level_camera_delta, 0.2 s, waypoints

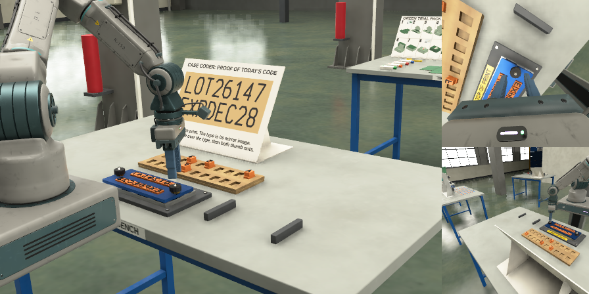R -133 447 1272, 2 100 0, -15 1 -99, 37. Base. Camera 535, -1 29 96, 100 5 0

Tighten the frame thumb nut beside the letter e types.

R493451494500500500539 B500500500
